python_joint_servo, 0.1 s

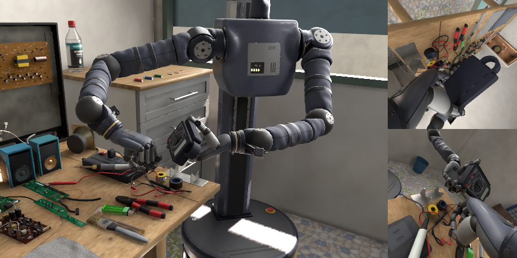R joints -14 77 4 87 129 -66 -90, 426 -449 769, 16 19 -97, 35 91 23, 0, tips 14 40 106, 19 54 107, 6 45 63, -10 43 56, -22 42 51. L joints 41 -11 -66 66 117 -32 94, 418 -352 874, -12 -79 60, 2 60 80, 77, tips 17 -3 126, 20 -96 126, 4 -94 125, -13 -89 121, -27 -91 109. Torso joints 574. Camera 1251 -515 1170, -92 22 -32, 22 98 2
right.servo_j([-0.251, 1.340, 0.074, 1.524, 2.252, -1.153, -1.571])
right.gripper.move(0.000)
right.move_thumb(0.014, 0.040, 0.106)
right.move_index(0.019, 0.054, 0.107)
right.move_middle(0.006, 0.045, 0.063)
right.move_ring(-0.010, 0.043, 0.056)
right.move_little(-0.022, 0.042, 0.051)
left.servo_j([0.714, -0.195, -1.160, 1.157, 2.036, -0.555, 1.642])
left.gripper.move(0.077)
left.move_thumb(0.017, -0.003, 0.126)
left.move_index(0.020, -0.096, 0.126)
left.move_middle(0.004, -0.094, 0.125)
left.move_ring(-0.013, -0.089, 0.121)
left.move_little(-0.027, -0.091, 0.109)
torso.move(0.574)

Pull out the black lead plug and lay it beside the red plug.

right.servo_j([-0.249, 1.414, -0.037, 1.626, 2.085, -0.956, -1.382])
right.move_thumb(0.020, 0.058, 0.096)
right.move_index(0.022, 0.039, 0.097)
right.move_little(-0.021, 0.042, 0.050)
left.servo_j([0.715, -0.194, -1.161, 1.158, 2.035, -0.554, 1.641])
left.gripper.move(0.063)
left.move_thumb(0.018, -0.057, 0.116)
left.move_index(0.020, -0.067, 0.127)
left.move_middle(0.004, -0.071, 0.122)
